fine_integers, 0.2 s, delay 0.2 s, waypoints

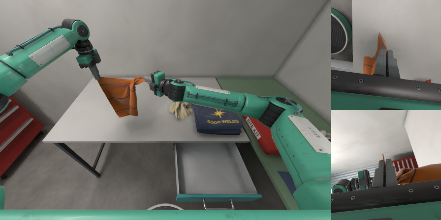R 699 100 1133, 69 71 -14, -9 -10 -99, 2. L 705 356 1142, 1 -1 -100, 100 1 1, 2. Base. Head 0 45. Camera 138 2 1469, 70 0 -71, 0 -100 0
69879,9989,113259,-16162,6524,-5728,192,70543,35554,114226,22071,22243,-3,176,0,0,0,9,7849

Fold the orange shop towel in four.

67879,8987,119259,-16162,6571,-5763,3992,68545,33552,122226,22802,23019,1807,0,-4,-1,-4,10,7861
